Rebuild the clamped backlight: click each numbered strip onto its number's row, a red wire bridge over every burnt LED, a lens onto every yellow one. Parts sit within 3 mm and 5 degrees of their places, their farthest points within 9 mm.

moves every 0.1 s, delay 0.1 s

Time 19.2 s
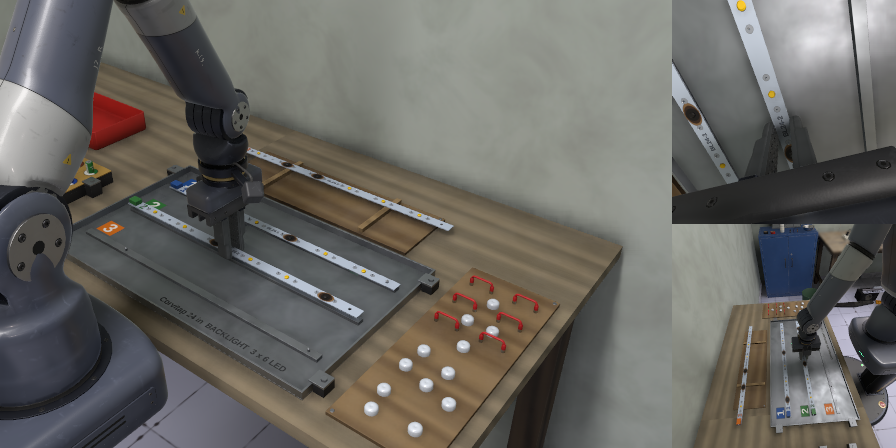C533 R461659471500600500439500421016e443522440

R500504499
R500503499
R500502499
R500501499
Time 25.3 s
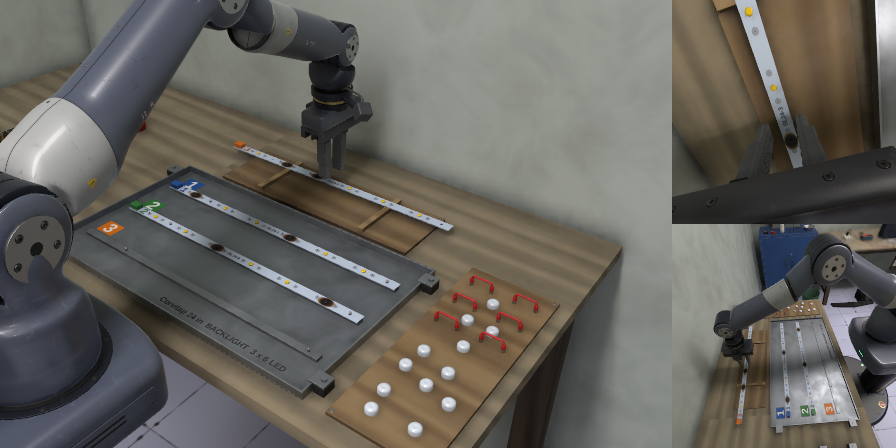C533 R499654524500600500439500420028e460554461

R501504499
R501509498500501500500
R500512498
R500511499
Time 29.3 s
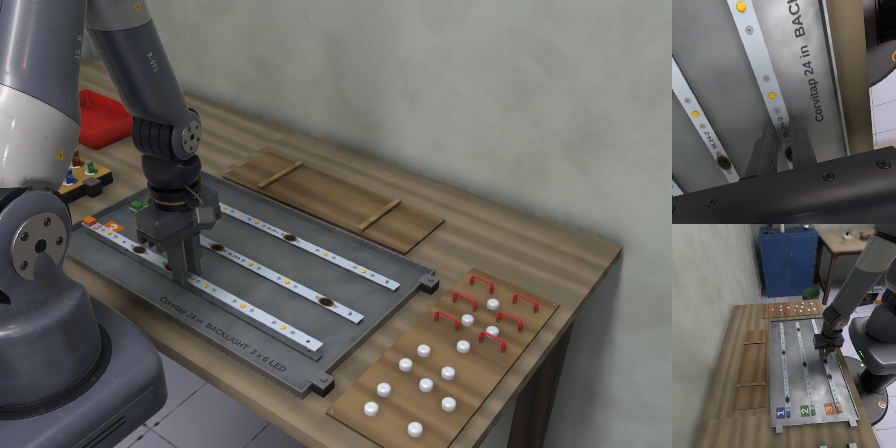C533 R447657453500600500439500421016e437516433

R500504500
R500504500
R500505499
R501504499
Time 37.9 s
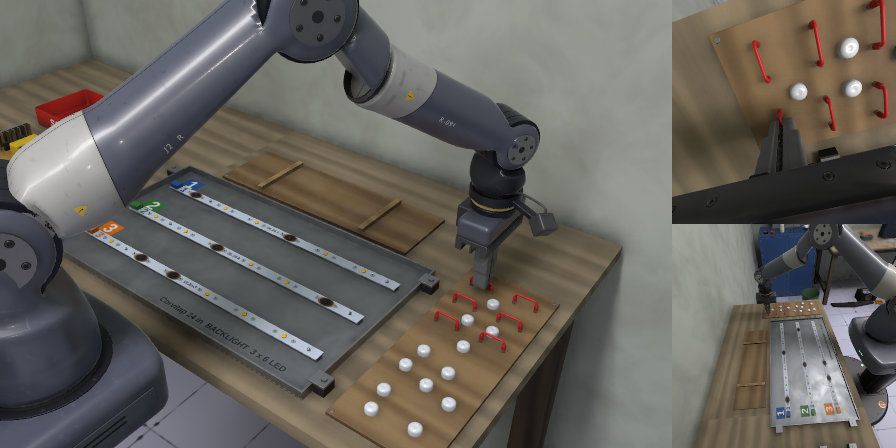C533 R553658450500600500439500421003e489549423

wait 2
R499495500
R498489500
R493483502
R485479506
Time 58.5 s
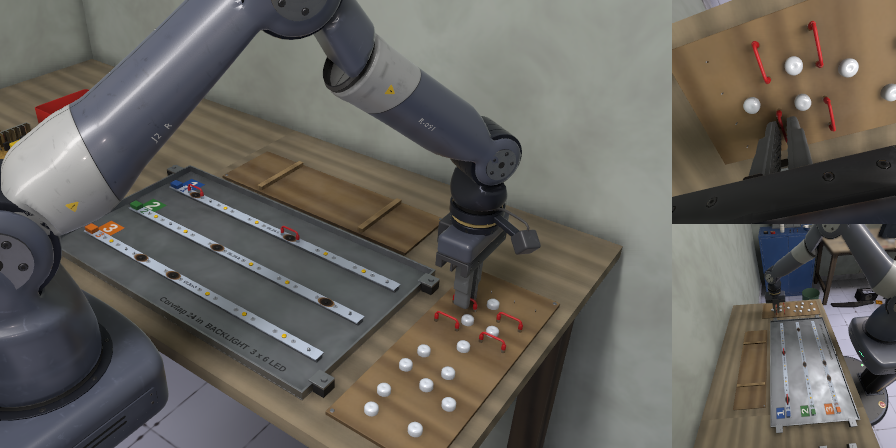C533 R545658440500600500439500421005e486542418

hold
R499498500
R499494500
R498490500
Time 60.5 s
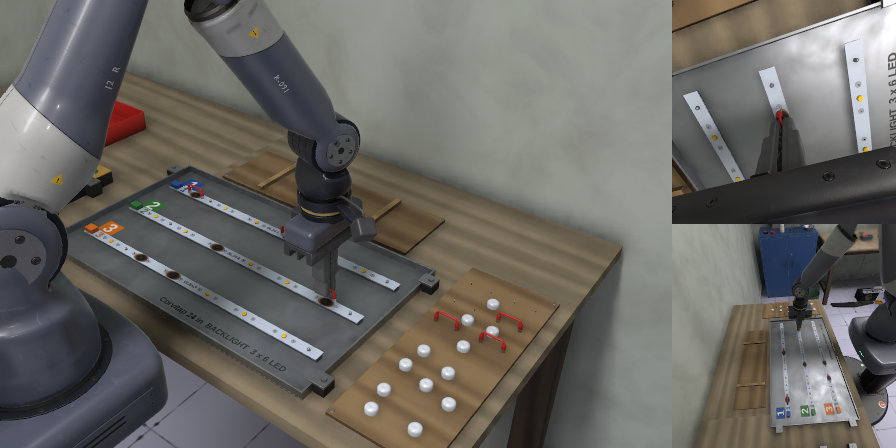C533 R496655442500600500439500421001e462521420

hold
hold
R501499499
R501500499
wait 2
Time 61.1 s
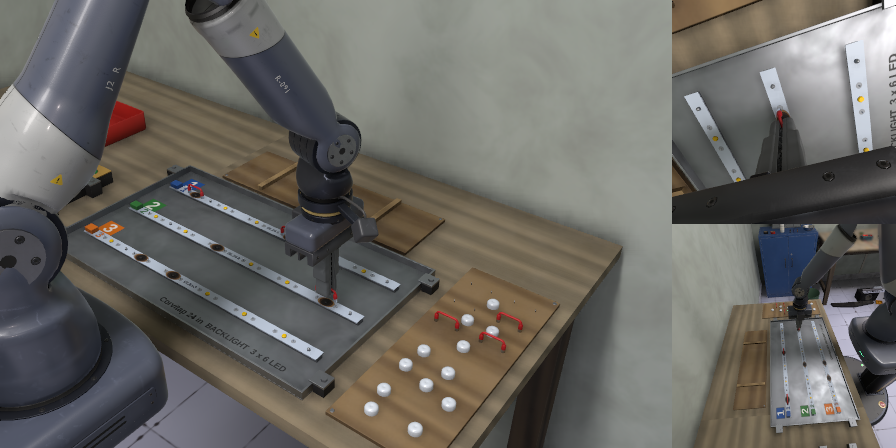C533 R497655442500600500439500421001e462521420

hold
R500501499
R500502499
R500503499
R499504500
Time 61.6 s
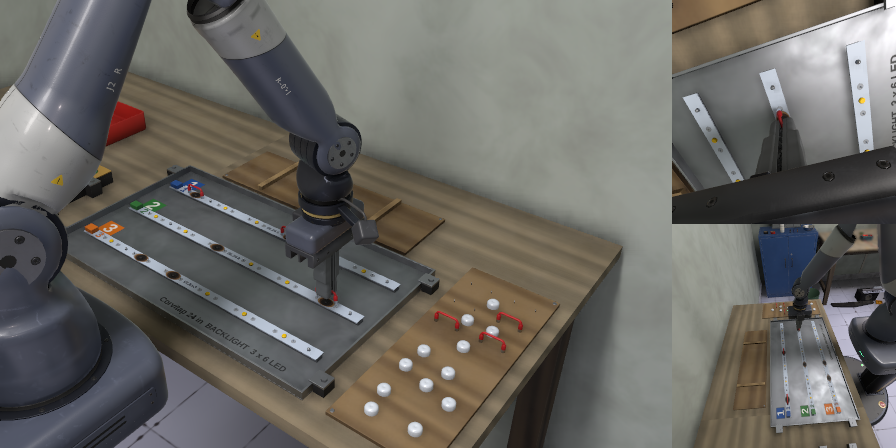C533 R497656442500600500439500421001e463522421

R499506500
R499507499
R500505499
R500505499
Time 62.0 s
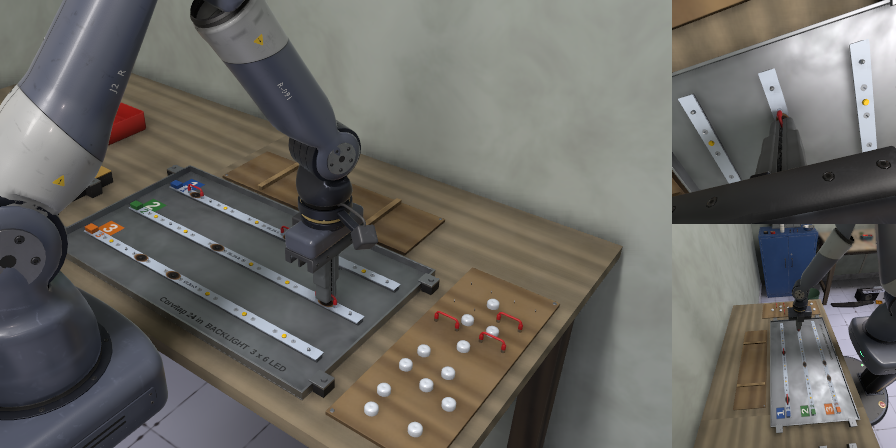C533 R497657442500600500439500421001e464523421

R500502499
R500499499
hold
hold
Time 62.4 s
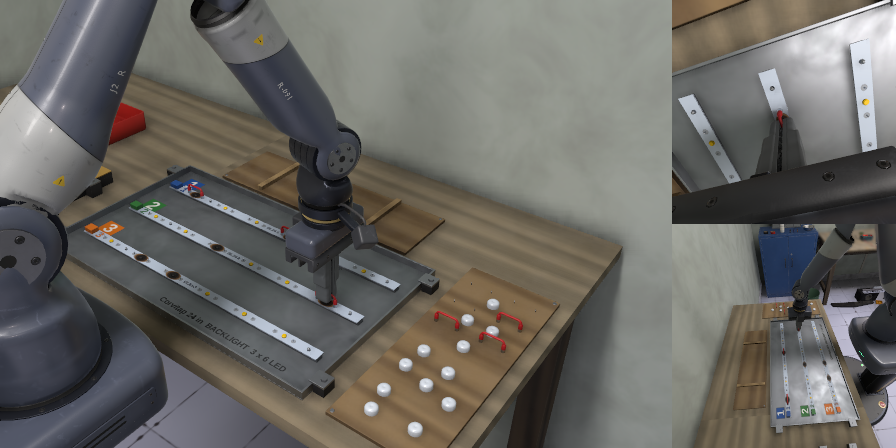C533 R497657442500600500439500421001e464523421

R500498499500500500511
hold
hold
hold
hold
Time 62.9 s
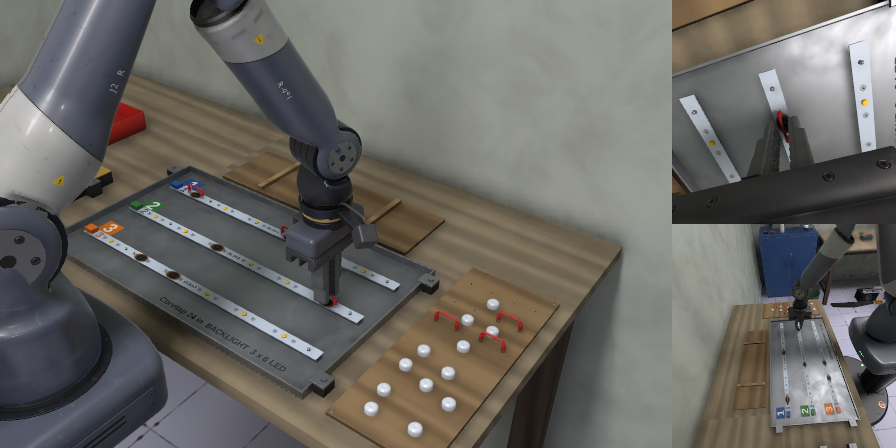C533 R497657442500600500439500421012e464522421

R500496499
R502491499
R511489497
R523490495
R537493493
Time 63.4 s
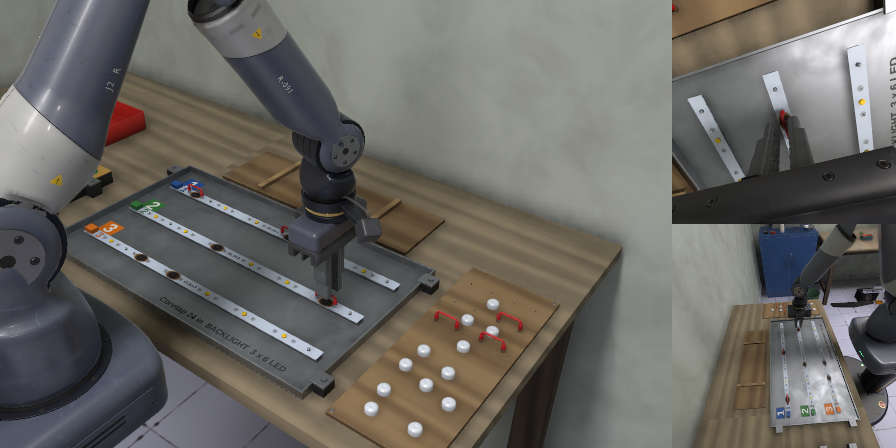C533 R499654441500600500439500421012e463521420

R548496491
R551499490
R552500489
R551500490
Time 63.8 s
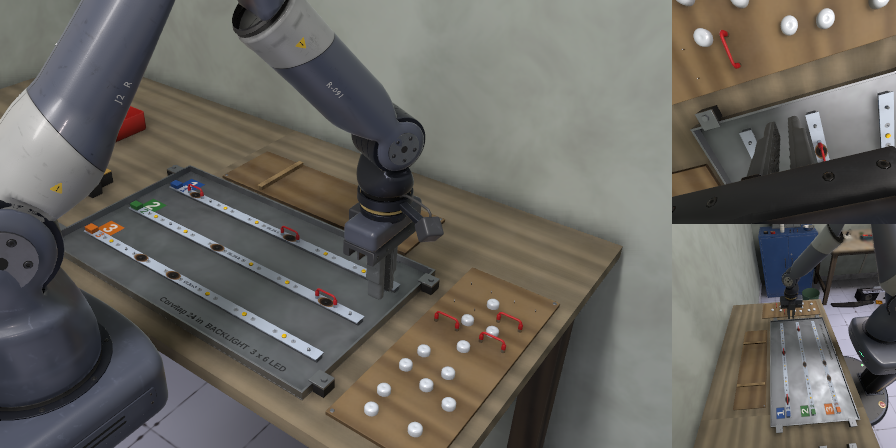C533 R518652438500600500439500421012e471526416

R552499490
R551499490
R550500490
R545501491
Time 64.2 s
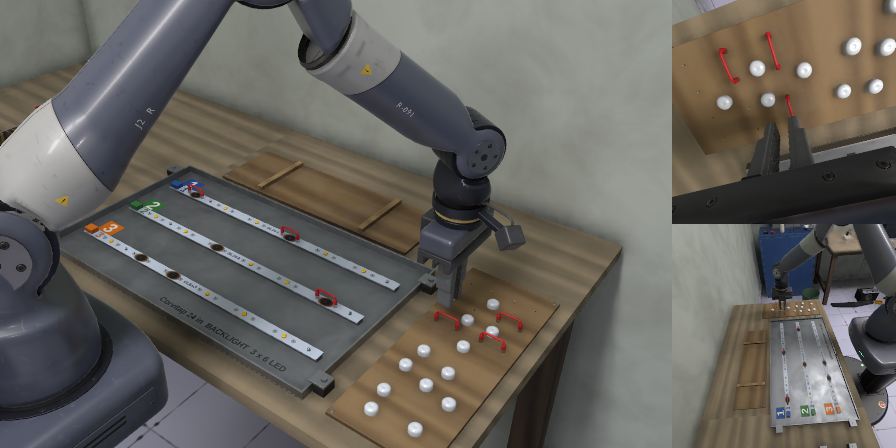C533 R540652433499600500439499421012e482535413

R537502493
R525503495
R513504497
R505503498
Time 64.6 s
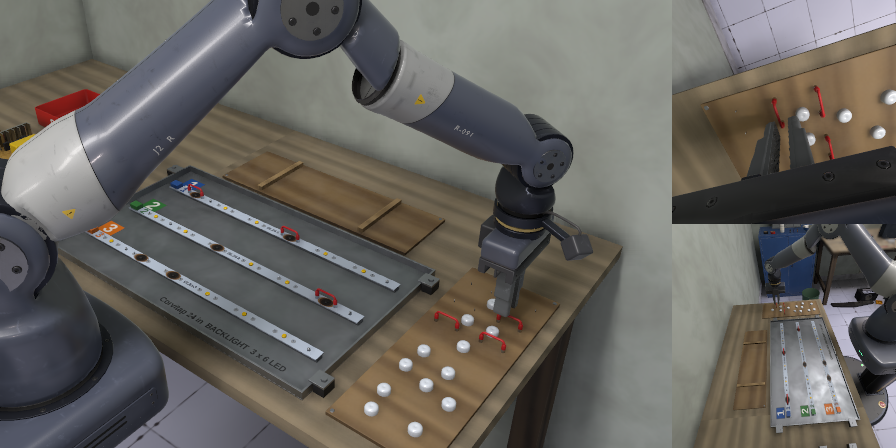C533 R556653430499600500439499421012e490545412

R501501499
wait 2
R499499500
hold
R498499500
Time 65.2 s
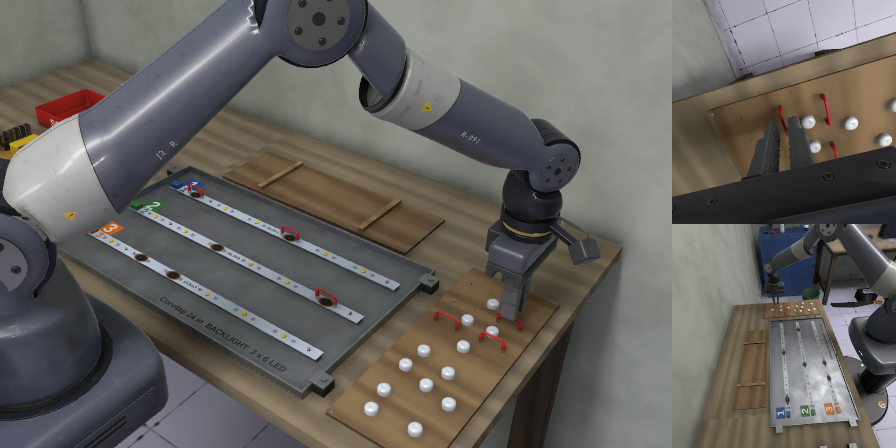C533 R558654430500600500439500421012e491546412

hold
R499499500
hold
R499499500
R499500500
R499502500
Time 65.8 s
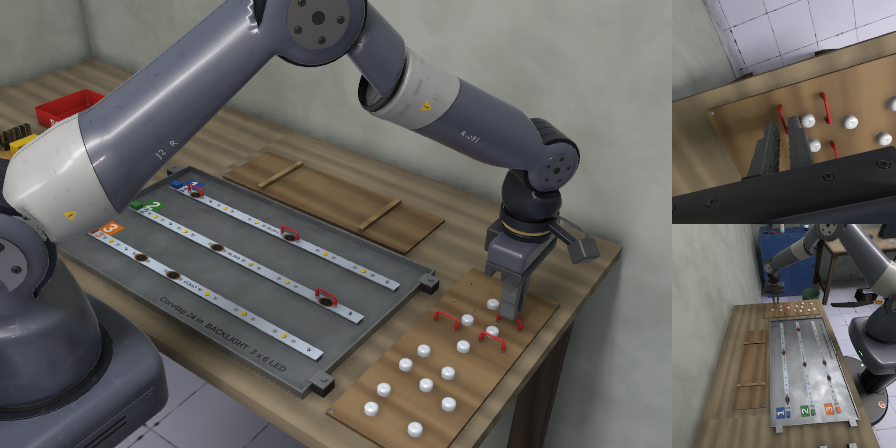C533 R558654430500600500439500421012e491546412

R499506500
R499507499
R499507499
R499504499
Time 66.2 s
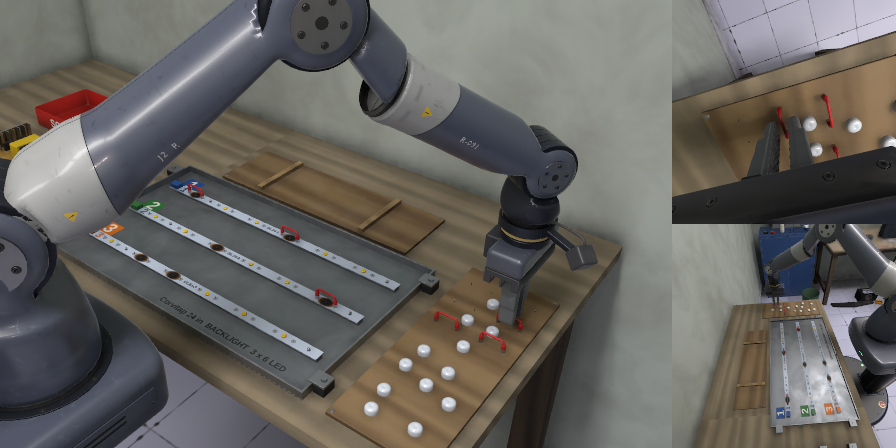C533 R558657430500600500439500421012e492547412

R500502500
hold
R499500500501500500487
hold
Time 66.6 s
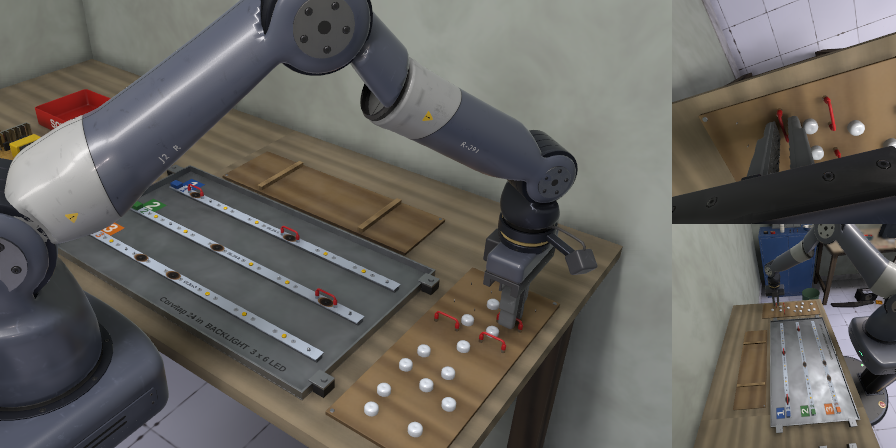C533 R558658430500600500439500421012e493548412

hold
hold
R499497499
R499493499
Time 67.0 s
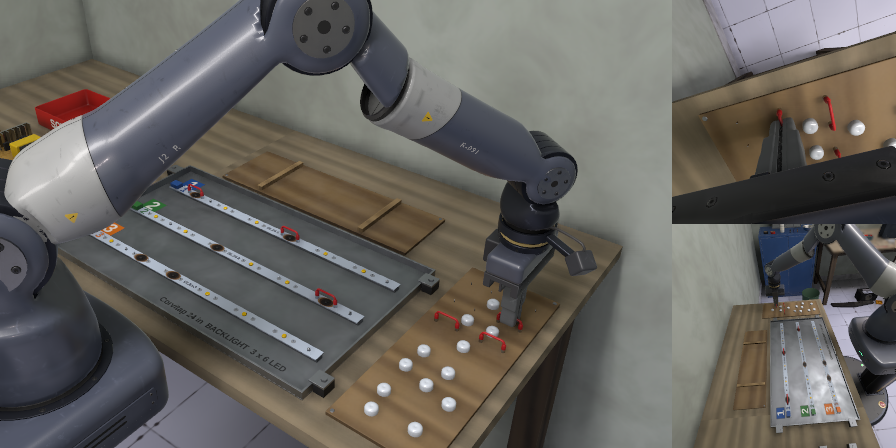C533 R558658430500600501439500421001e493548412

R496487501
R489480504
R477480509
R463487515
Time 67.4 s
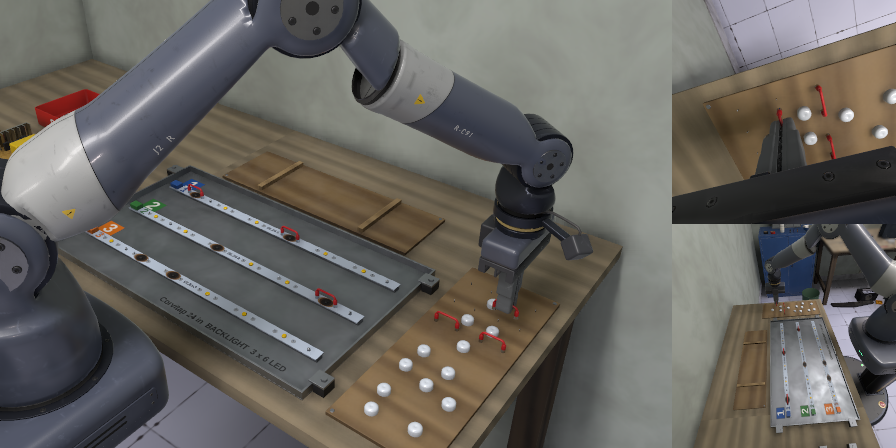C533 R556653431500600501439500421001e490544412

R454493519
R452497520
R452499520500500500500
R453500520
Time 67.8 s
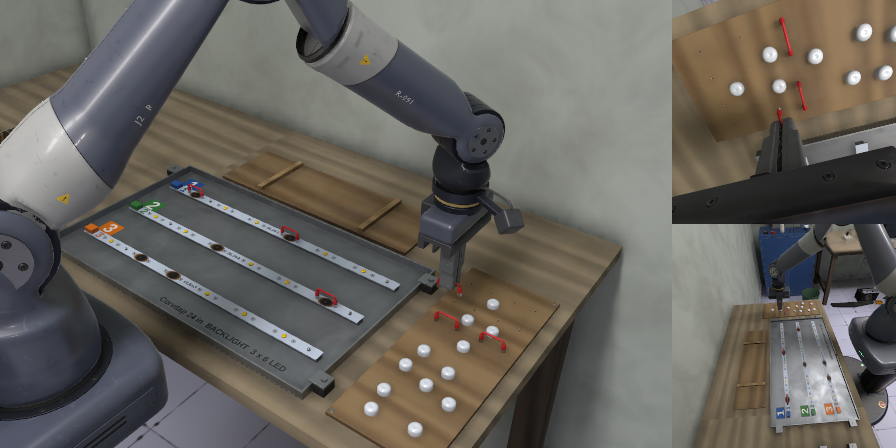C533 R536650440500600500439500421001e480533416

R452499520
R452499519
R452500519
R452500520
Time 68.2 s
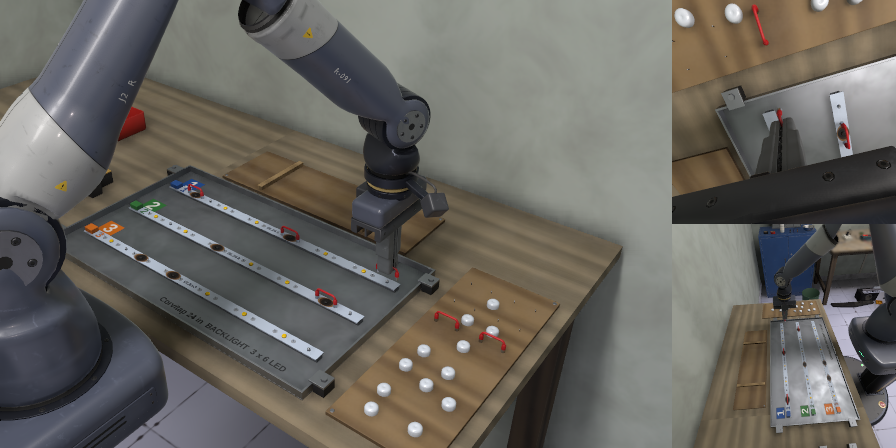C533 R515649449501600500439501421001e469526420

R452500520
R453500520
R453499520
R453499520
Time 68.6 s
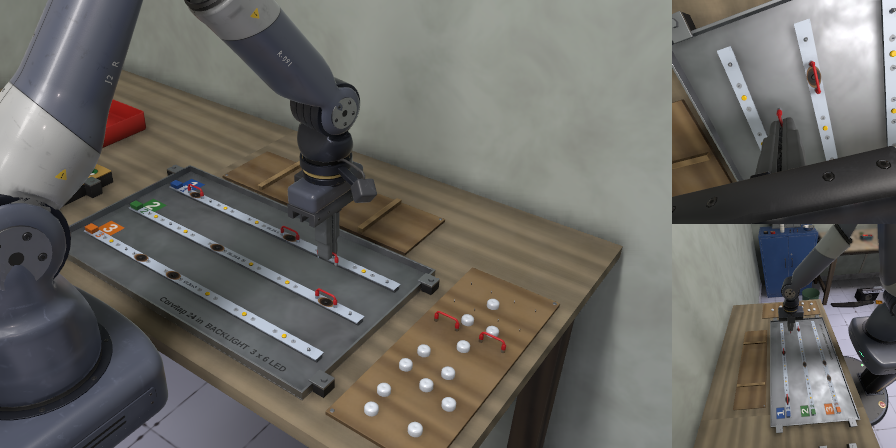C533 R497650457501600500439501421001e459521426

R452500520
R453500519500500501500
R453500519
R453500519
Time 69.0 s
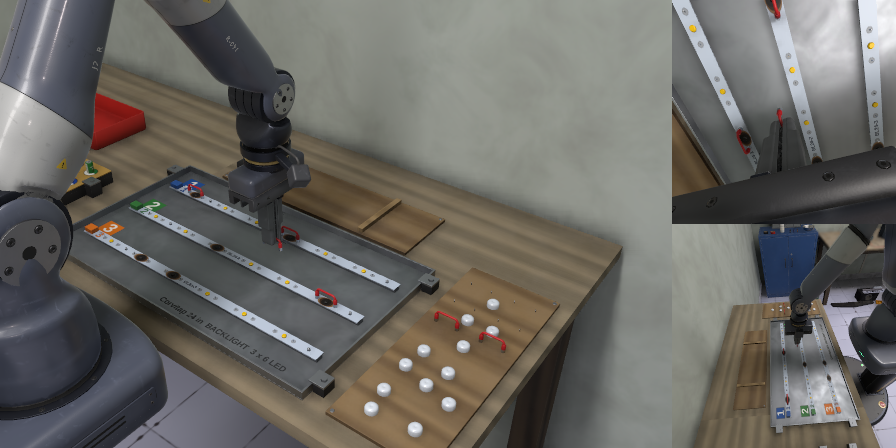C533 R474650467501600500439500421001e448519431

R457502518
R463506515
R474509511
R486511506
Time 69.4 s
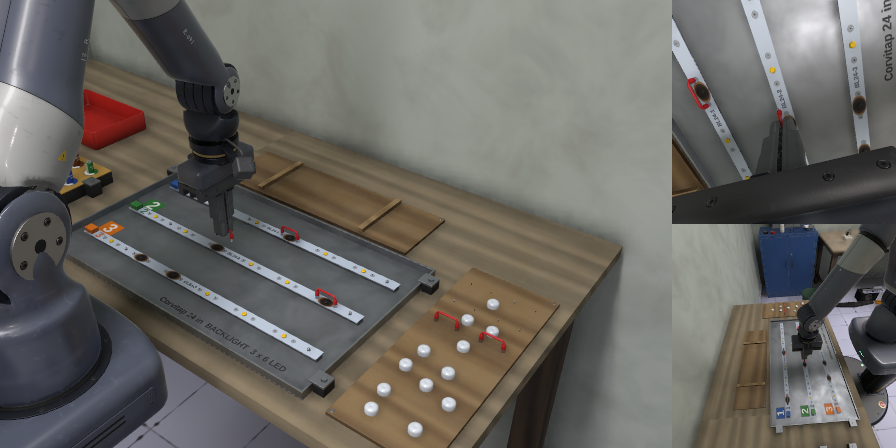C533 R458651474501600500439500421001e439518436

R495509502
R499504500
hold
hold
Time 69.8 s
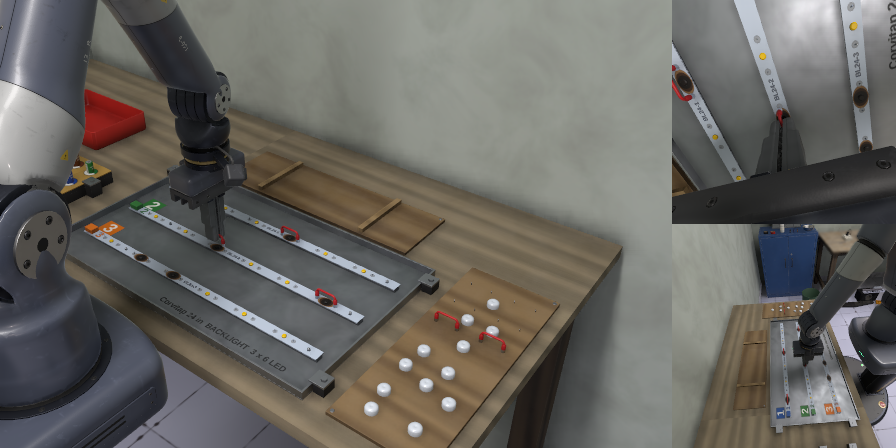C533 R454655476500600500439500421001e438520440

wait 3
R501500499
hold
hold
R501499499
hold
hold
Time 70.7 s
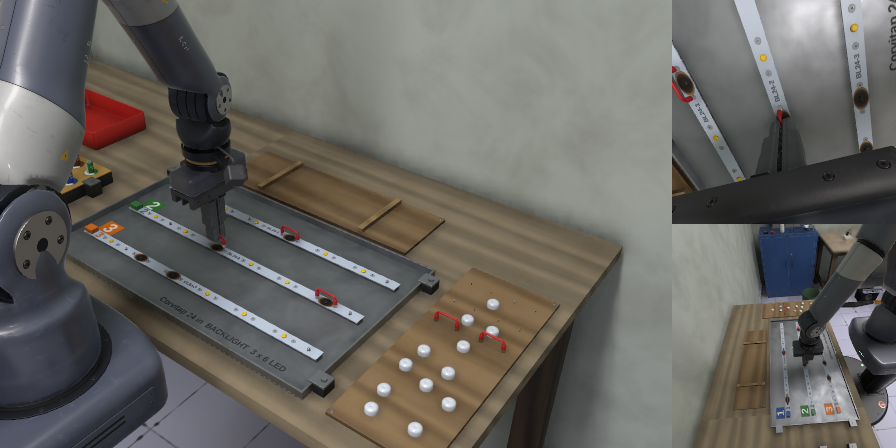C533 R454655476500600500439500421001e438520440

R500501499
R499503499
R499504499
R500504500
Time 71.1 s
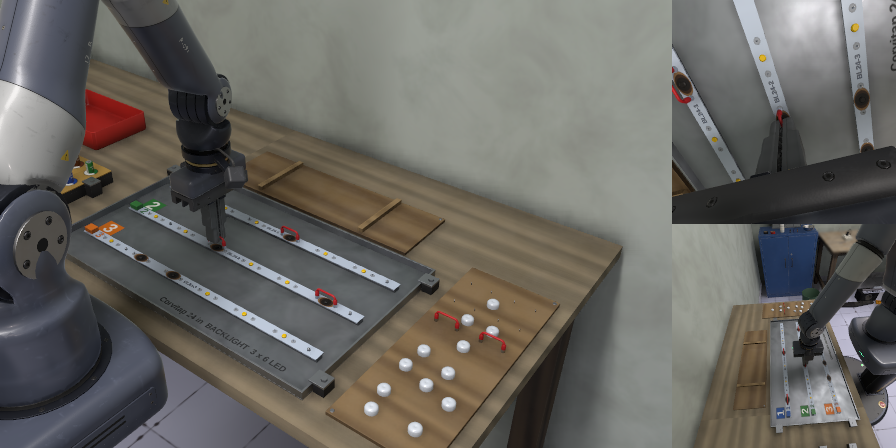C533 R454656476500600500439500421001e438521440

R501505500
R500506499
R500506499
hold
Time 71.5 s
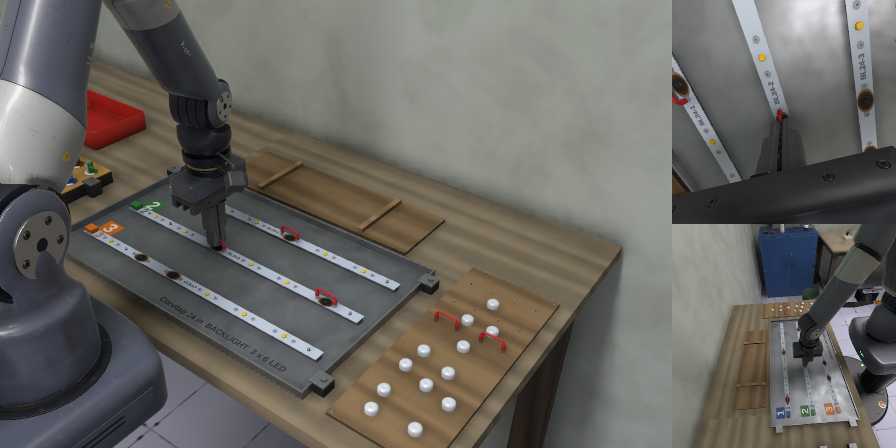C533 R454657476500600500439500421001e439522441

R500503499
R500500499
R500499499
hold
hold
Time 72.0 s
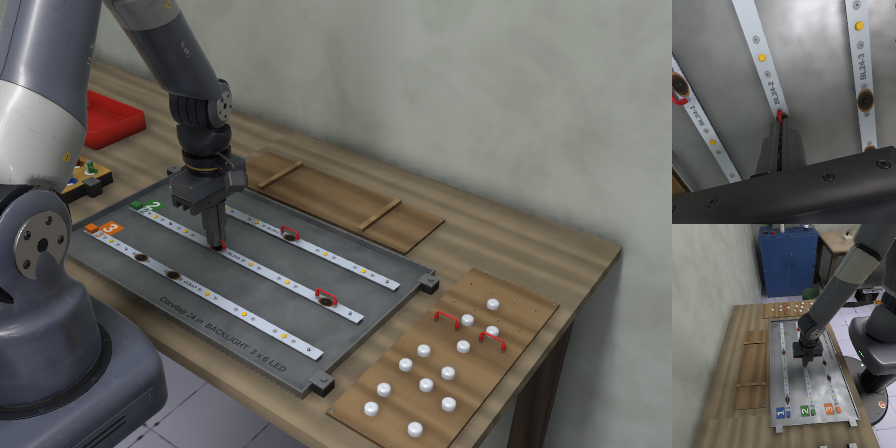C533 R454657476500600500439500421001e439522441

R500499499500500500511
hold
hold
hold
R500497499
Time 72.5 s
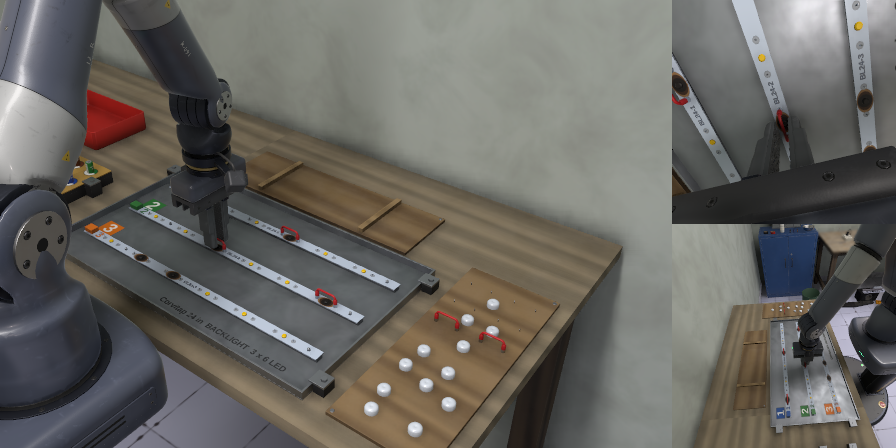C533 R454657476500600500439500421012e439522441

R501493499
R506490496
R516489491
R528492484
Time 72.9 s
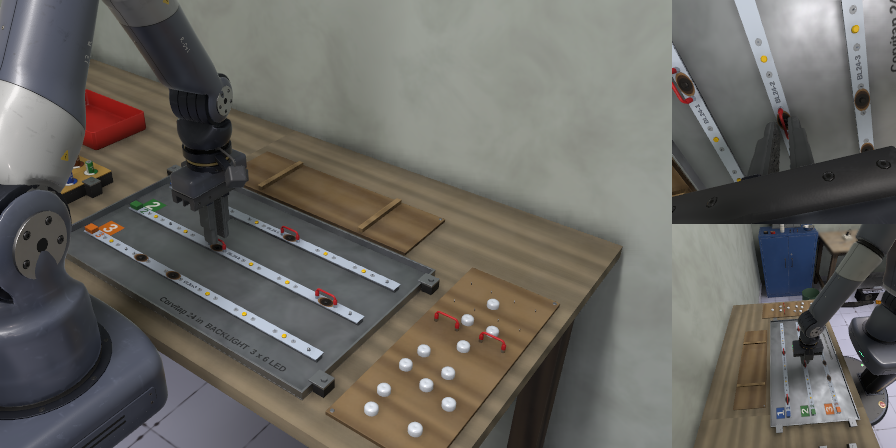C533 R455655475500600500439500421012e439520439

R538495479
R544498476
R545499476
R545500475
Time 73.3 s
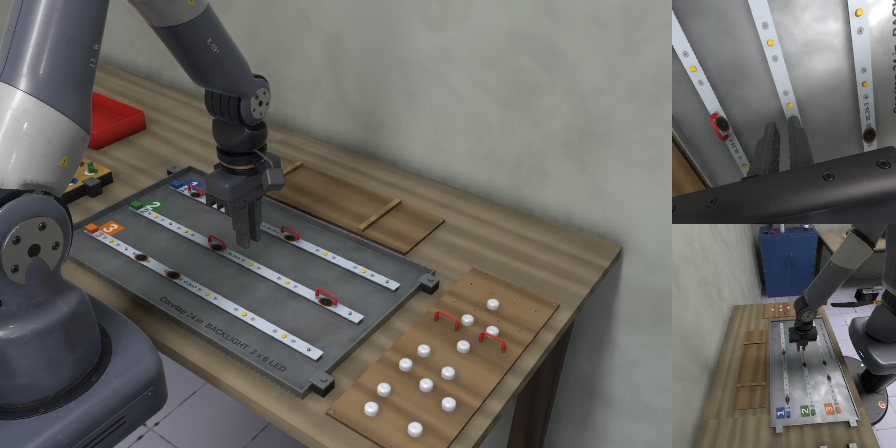C533 R470652467500600500439500421012e446519433

R544500475
R545500476
R545500476
R544499476
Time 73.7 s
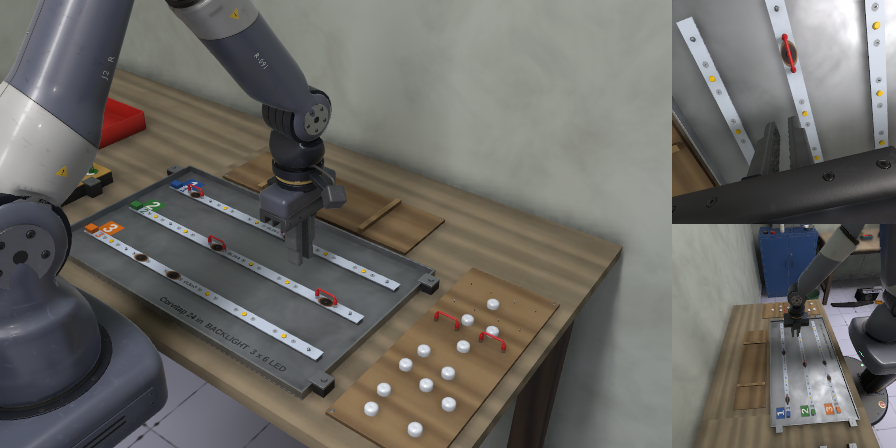C533 R490652456500600500439500421012e457521427

R544499476
R545500475
R545500476
R545499476
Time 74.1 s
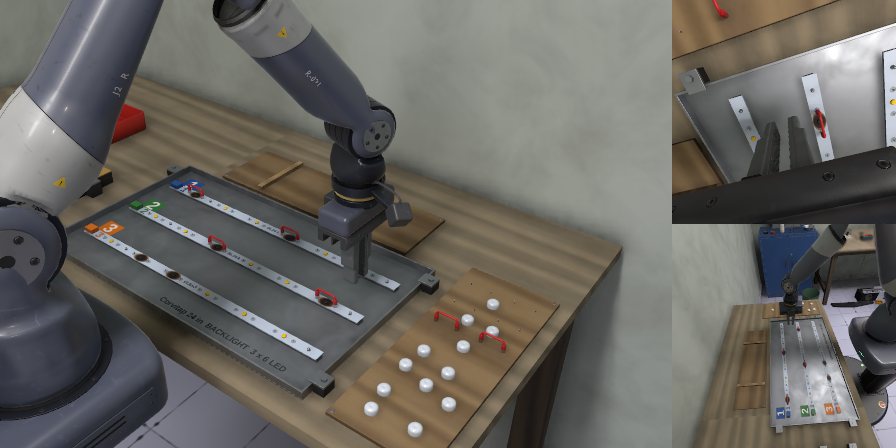C533 R509652446499600500439500421012e467524420

R544499476
R541500477
R536501480
R527503485
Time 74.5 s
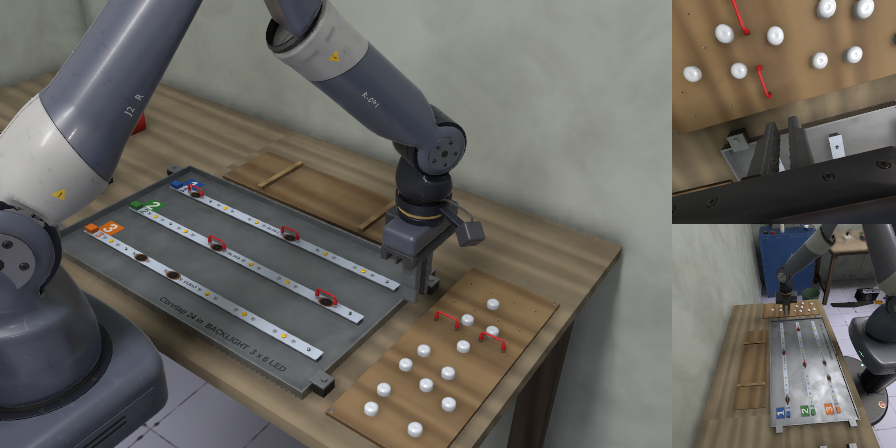C533 R529652435499600500439500421012e476530414

R517505490
R508504495
R503501498
hold
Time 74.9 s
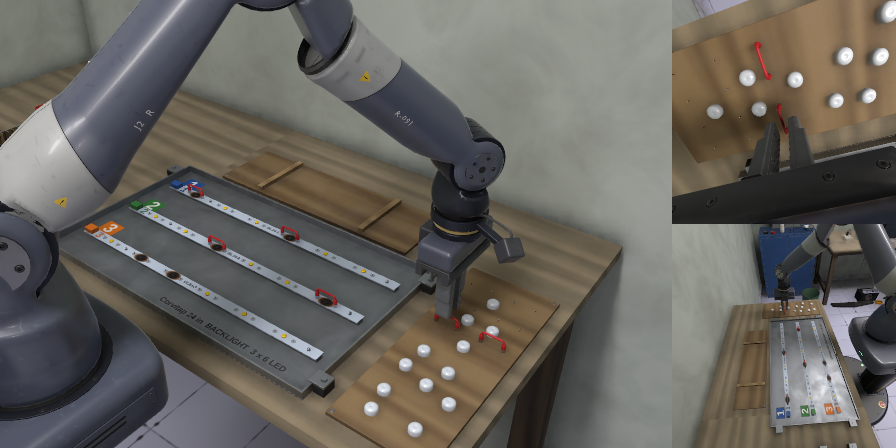C533 R537654430499600500439500421012e481534412

R499500500
hold
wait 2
R498499500
hold
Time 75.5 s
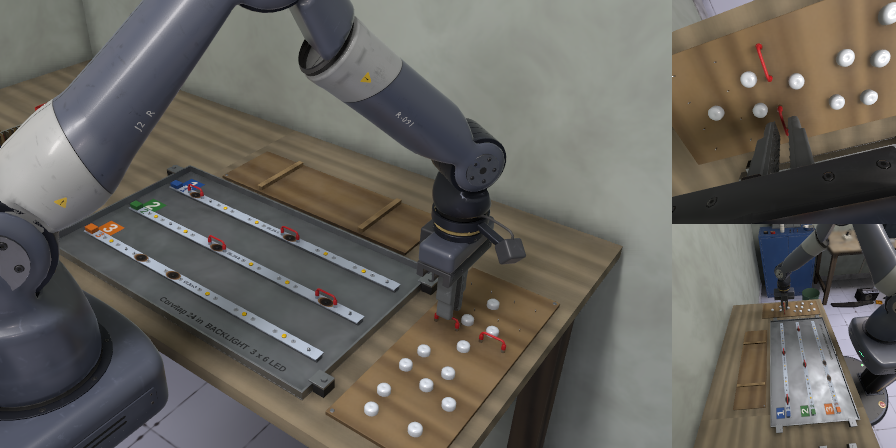C533 R537654430500600500439500421012e482534412

hold
hold
R500503500
R500506500
R499508500
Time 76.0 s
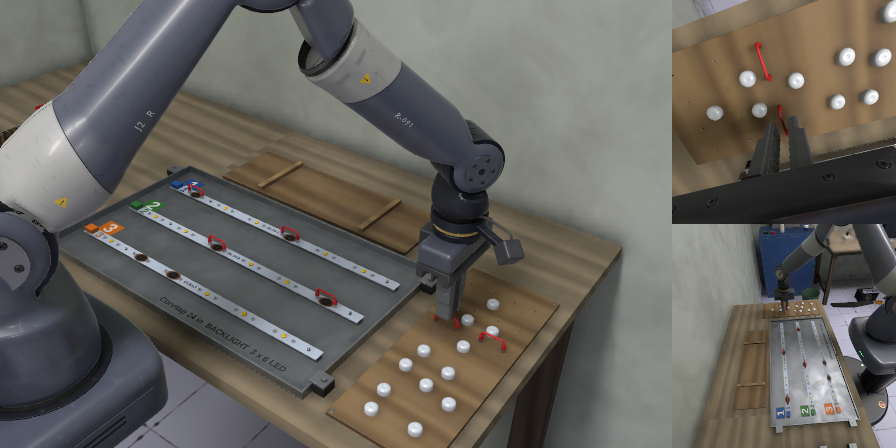C533 R537655430500600500439500421012e482534412

R499507500
R500505500
R500502500
hold
